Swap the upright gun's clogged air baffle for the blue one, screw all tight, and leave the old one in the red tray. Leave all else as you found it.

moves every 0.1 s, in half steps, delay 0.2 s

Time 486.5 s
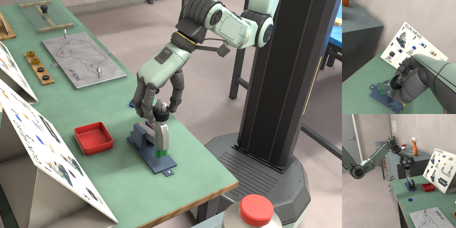C537 R500647446501600499412500452048t520522649i531589650m508589650r487548580e569627529

R500500497504578502500
R500502497504580502500
R501500499503582500500
R501500499503576500500
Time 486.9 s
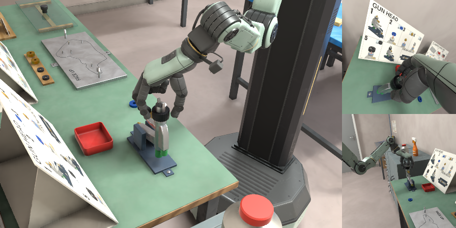C537 R500647446500600499400500509048t520522649i531589650m508589650r487548580e570622520

R500498500503564500500
R500498500501538499500
R500498500501514499500
hold
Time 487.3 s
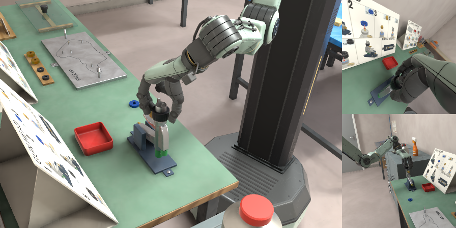C537 R500647446499600499419500558048t520522649i531589650m508589650r487548580e566613507

hold
R501500499501498499500t500502500i500498500m500498500
Rt500505500i500494500m500495500
R500502500500498500500t500506500m500494500
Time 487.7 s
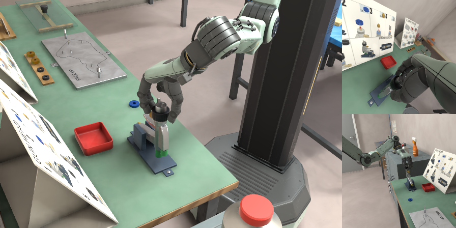C537 R500647446500600500420500561048t520522649i531589650m508589650r487548580e565612505

Rt500505500i500494500m500494500
R501500501t500501500i500498500m500499500
R501500501500494500500t500507499i499496499m500497499r500500499
R501500501500476500500t500515497i499493498m500494497r500500497
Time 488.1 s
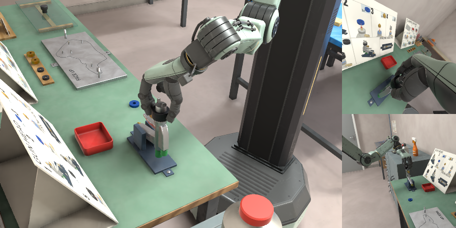C537 R500647446500600500420500560038t520526649i531584651m508584651r487548580e565612505

R500500500500454500500t501520495i498490497m500491496r500500496
R501500501500434500500r500500496
R501498501500422500500t501520495i499489497m500490497r500500497
R499498501500418500500t500519495r500500497
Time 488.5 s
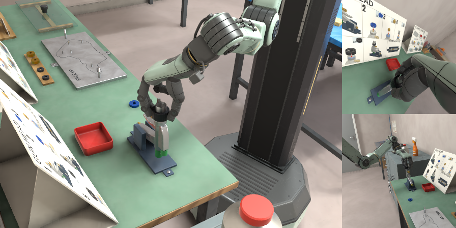C537 R500647446500600500407500537036t520529649i531583650m508583649r487548576e567616509

R499498501499420501500r500501497
R499498501497422500500
R499498501499424499500i498489498r500501497
R500498500499426499500
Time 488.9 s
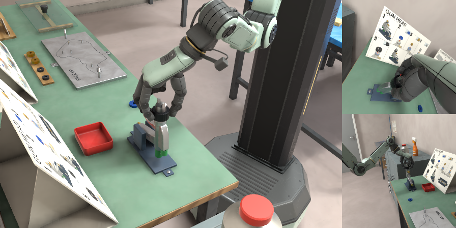C537 R500647446500600501403500476035t520529649i531583650m508583650r487549572e570624522

R500498500497426500500r500501497
R499498501497426500500
R499498501499426499500
R499498501499426499500r500501499
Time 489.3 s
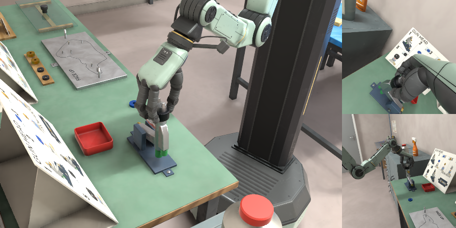C537 R500647446500600501432500427035t520529649i531583650m508583650r487550569e568627530

R499498501499426499500
R499498501500424497500
R500498500500422497500
R500498500500420497500
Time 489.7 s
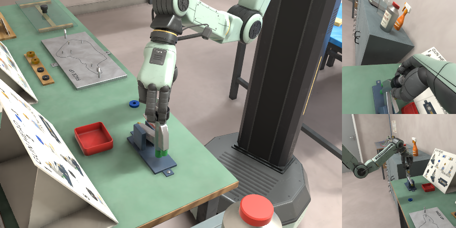C537 R500647446499600500482500402035t520529649i531583650m508583650r487551567e560624531

R499498501501418499500
R499498501500418500500
R500498500499420499500
R499498499501422499500
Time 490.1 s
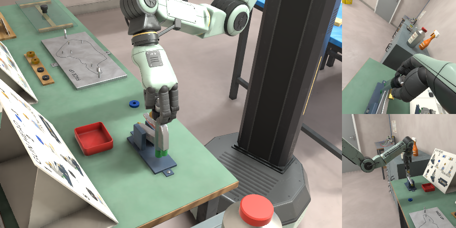C537 R500647446499600500543501410035t520528649i531583650m508583650r487551567e547615525

R499498499501430499500
R500498500501444499500
R500498500500462500500
R500498500501482501500
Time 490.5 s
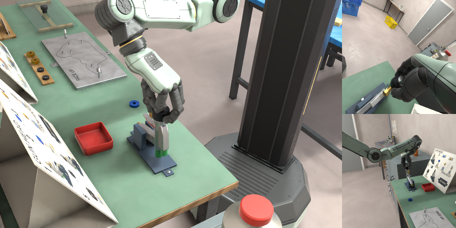C537 R500647446500600499585500447035t520528649i531583650m508583650r487551567e537601515

hold
R500498500500500500500
hold
hold
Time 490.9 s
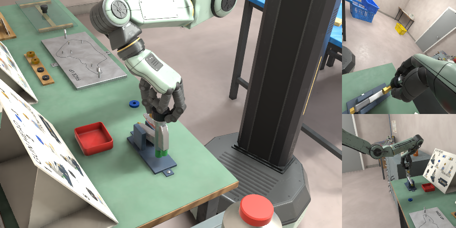C537 R500647446500600500591500458035t520528649i531582650m508583650r487551567e534596511

Rt500511498i499494499m500495499
Rt500501500i500499500m500499500
R500498500500502500500t500499500i500501500m500501500
R500500500500504500500
R500500500500520500500t500500499i500501500m500501500
R500500500500538500500t500499500i500501500
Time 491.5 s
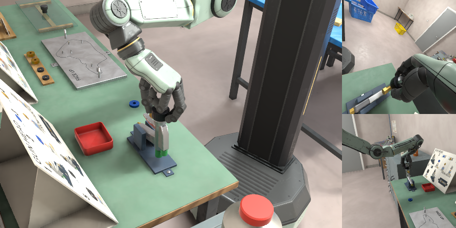C537 R500647446500600500590500457039t520526649i531584650m508584650r487551567e534596511

R500500500500556500500t500496500i500504500m500504500
R500500500500568500500t500495500i499506499m500505499r500498505
R501500501500576500500t500497500i500504500m500504500r500497508
R501502501500582500500t499500500r500498509
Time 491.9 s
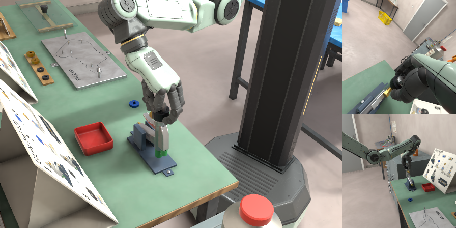C537 R500646446500600500571500429045t520524649i531587650m508587650r487551568e538604516

R501502501500582500500t500501500r500499506
R501500501499580501500r500500504
R500500500499580501500
R501502499501578501500
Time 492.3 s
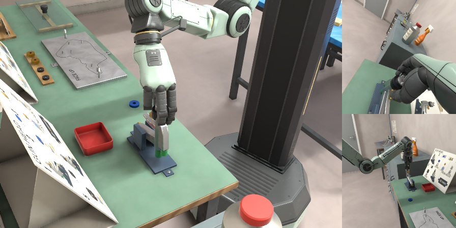C537 R500646446500600501516500401049t519522649i531590650m508590650r487548578e549617526

R501502499501576501500
R501502499501574501500
R500502500501572501500
R500500500500572503500
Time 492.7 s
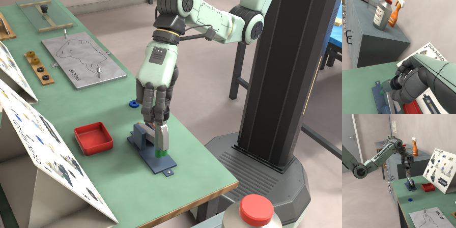C537 R500646446501600500457501410049t520522649i531590650m508590650r487548579e561625531

R503502500501574501500
R501502499501574501500
R500500497501574501500
R501500499503576500500
